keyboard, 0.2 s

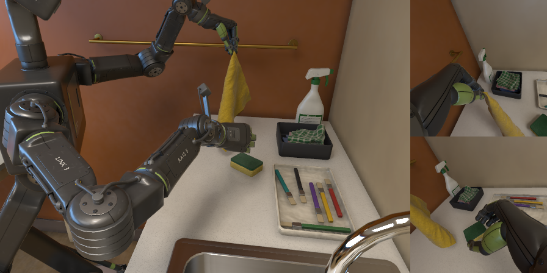R 82 402 785, -3 57 82, 100 0 3, 47, tips 15 15 125, 21 77 125, 4 77 125, -13 78 122, -28 80 109. L 96 216 1051, 34 92 -19, -85 22 -48, 0, tips 13 -43 125, 17 -52 126, 4 -48 126, -12 -47 121, -28 -49 109. Base. Camera 1483, 0 46 89, 100 0 0

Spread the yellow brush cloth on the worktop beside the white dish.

R> x1 L> d3 r4 s8 i4 e3 j2
